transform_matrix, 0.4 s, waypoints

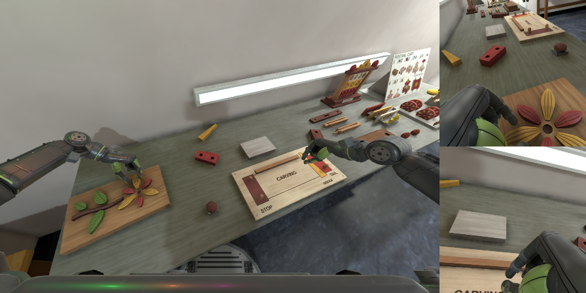R 438 -336 866, -2 38 -93, 100 4 -1, 0, tips 15 38 124, 16 56 126, 6 43 74, -10 40 66, -21 39 60. L 397 349 796, -41 -24 -88, -46 89 -3, 15, tips 17 -26 124, 16 -67 126, 7 -45 62, -10 -43 56, -22 -42 51. Base. Head 0 49. Camera 99 0 1329, 66 0 -75, 0 -100 0
right matrix: -0.036 0.999 -0.022 0.438 0.925 0.042 0.377 -0.336 0.378 -0.007 -0.926 0.866; gripper: 0.000; thumb: 0.015 0.038 0.124; index: 0.016 0.056 0.126; middle: 0.006 0.043 0.074; ring: -0.010 0.040 0.066; little: -0.021 0.039 0.060
left matrix: -0.788 -0.456 -0.414 0.397 -0.387 0.890 -0.243 0.349 0.479 -0.031 -0.877 0.796; gripper: 0.015; thumb: 0.017 -0.026 0.124; index: 0.016 -0.067 0.126; middle: 0.007 -0.045 0.062; ring: -0.010 -0.043 0.056; little: -0.022 -0.042 0.051
base: 0.000 0.000 0.000
head: 0.000 0.851

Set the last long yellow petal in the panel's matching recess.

right matrix: -0.037 0.999 -0.021 0.438 0.925 0.042 0.377 -0.336 0.378 -0.006 -0.926 0.866; thumb: 0.015 0.038 0.125; middle: 0.007 0.043 0.075; ring: -0.010 0.040 0.067
left matrix: -0.788 -0.455 -0.414 0.396 -0.386 0.890 -0.243 0.348 0.480 -0.032 -0.877 0.798; gripper: 0.016; thumb: 0.015 -0.025 0.124; index: 0.015 -0.068 0.126; middle: 0.007 -0.044 0.072; ring: -0.010 -0.041 0.062; little: -0.022 -0.040 0.056
head: 0.000 0.849
